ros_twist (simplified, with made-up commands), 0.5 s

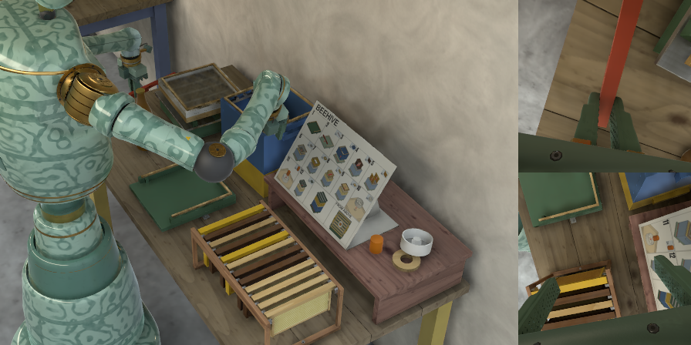R 479 -273 333, -1 27 -96, 100 -1 -1, 110. L 435 488 65, 0 0 -100, 19 -98 0, 13. Base. Camera -416 -1767 1664, 40 66 -64, 86 -51 0

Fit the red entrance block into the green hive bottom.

right_twist: {linear: {x: 0.000, y: 0.000, z: 0.000}, angular: {x: 0.00, y: 0.00, z: 0.00}}
right_gripper: {position: 0.110}
left_twist: {linear: {x: -0.018, y: -0.028, z: 0.227}, angular: {x: 0.00, y: -0.01, z: -0.14}}
left_gripper: {position: 0.000}
cmd_vel: {linear: {x: 0.000, y: 0.000}, angular: {z: 0.000}}
